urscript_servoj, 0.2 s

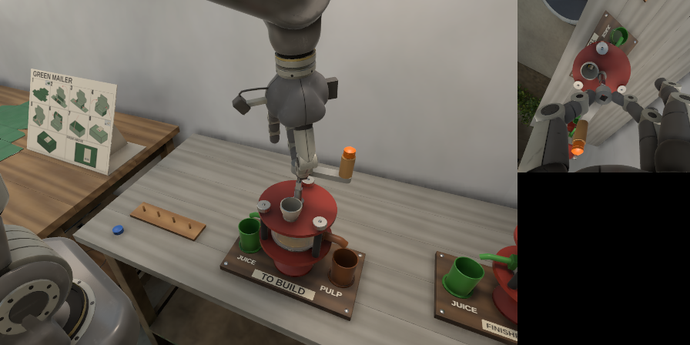R joints -5 3 -26 108 -19 75 -90, 502 -160 319, 10 -3 -99, 68 73 5, 25, tips 0 -26 175, 30 95 176, 0 23 178, -30 96 176. Torso joints 704. Base. Camera 96 -404 658, 60 51 -61, 63 -78 -3
servoj([-0.0841, 0.0551, -0.4505, 1.8769, -0.3318, 1.3069, -1.5626])
rq_move(213)
set_thumb([0.000, -0.026, 0.175])
set_index([0.030, 0.095, 0.176])
set_middle([0.000, 0.023, 0.178])
set_ring([-0.030, 0.096, 0.176])
set_torso([0.704])
set_base([0.000, 0.000, 0.0000])

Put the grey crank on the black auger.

servoj([-0.0850, 0.0590, -0.4489, 1.8835, -0.3335, 1.2907, -1.5617])
rq_move(238)
set_thumb([0.000, -0.004, 0.166])
set_middle([0.000, -0.011, 0.162])
set_base([0.000, 0.000, -0.0001])
